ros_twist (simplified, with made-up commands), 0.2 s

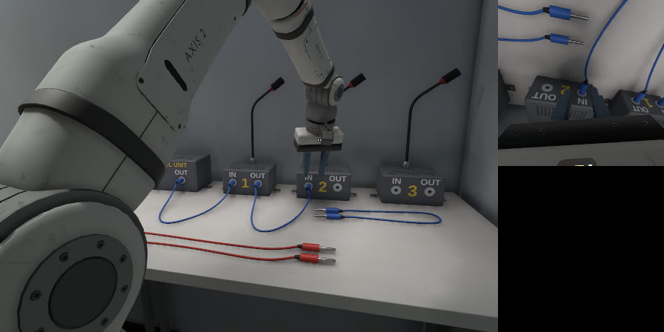R 664 -296 96, 34 3 -94, -9 100 0, 32. Camera -120 -154 288, 98 4 -22, 3 -100 -3

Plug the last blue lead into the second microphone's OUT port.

twist: {linear: {x: -0.048, y: -0.053, z: -0.004}, angular: {x: 0.00, y: 0.00, z: 1.20}}
gripper: {position: 0.032}
